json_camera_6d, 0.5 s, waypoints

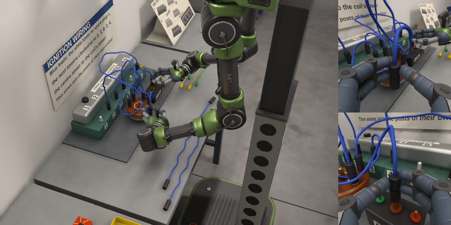R -75 -165 2090, -98 21 0, -16 -73 67, 11, tips 0 -14 145, 12 14 146, -12 13 145. L -80 -13 1853, -29 -51 81, 95 -9 29, 11, tips 0 14 144, 12 -14 146, -12 -13 146. Base. Camera 1420, 0 -73 -68
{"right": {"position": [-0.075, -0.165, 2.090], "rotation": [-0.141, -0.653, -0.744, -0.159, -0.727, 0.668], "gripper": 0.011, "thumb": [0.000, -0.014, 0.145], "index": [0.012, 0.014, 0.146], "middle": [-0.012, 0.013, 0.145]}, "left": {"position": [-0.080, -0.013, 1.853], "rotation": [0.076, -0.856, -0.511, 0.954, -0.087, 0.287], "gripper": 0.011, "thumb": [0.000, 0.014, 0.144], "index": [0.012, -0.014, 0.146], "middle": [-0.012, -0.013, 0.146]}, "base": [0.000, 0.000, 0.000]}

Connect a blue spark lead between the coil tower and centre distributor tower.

{"right": {"position": [-0.075, -0.153, 2.103], "rotation": [-0.144, -0.647, -0.748, -0.157, -0.732, 0.663], "gripper": 0.000, "thumb": [0.000, 0.005, 0.136], "index": [0.012, -0.003, 0.138], "middle": [-0.012, -0.003, 0.138]}, "left": {"position": [-0.079, -0.013, 1.853], "rotation": [0.076, -0.856, -0.512, 0.954, -0.087, 0.287], "gripper": 0.000, "thumb": [0.000, -0.003, 0.137], "index": [0.012, 0.003, 0.138], "middle": [-0.012, 0.004, 0.138]}, "base": [0.000, 0.000, 0.000]}
